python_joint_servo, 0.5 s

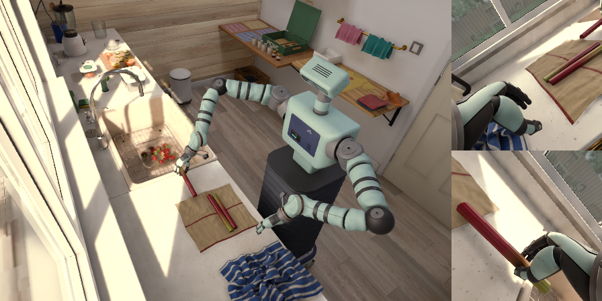R joints 87 62 -110 93 61 -40 89, 565 -272 958, 0 0 -100, 100 0 0, 16, tips 12 24 105, 18 53 106, 4 53 105. L joints 67 78 -89 132 44 -57 116, 407 198 978, 0 -26 -97, -100 0 0, 34, tips 12 -16 105, 18 -63 105, 3 -63 105. Torso joints 338. Base. Camera 966 700 2063, -41 -62 -67, -86 51 6
right.servo_j([1.520, 1.079, -1.923, 1.619, 1.073, -0.704, 1.559])
right.gripper.move(0.016)
right.move_thumb(0.012, 0.024, 0.105)
right.move_index(0.018, 0.053, 0.106)
right.move_middle(0.004, 0.053, 0.105)
left.servo_j([1.161, 1.353, -1.551, 2.298, 0.766, -0.989, 2.024])
left.gripper.move(0.034)
left.move_thumb(0.012, -0.016, 0.105)
left.move_index(0.018, -0.063, 0.105)
left.move_middle(0.003, -0.063, 0.105)
torso.move(0.338)
base.move(0.000, 0.000, 0.000)

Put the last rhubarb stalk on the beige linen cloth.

right.servo_j([1.518, 1.055, -1.877, 1.704, 1.047, -0.804, 1.705])
right.gripper.move(0.001)
right.move_thumb(0.015, 0.042, 0.099)
right.move_index(0.017, 0.041, 0.102)
right.move_middle(0.004, 0.048, 0.103)
left.gripper.move(0.035)
left.move_thumb(0.013, -0.016, 0.105)
left.move_index(0.017, -0.063, 0.105)
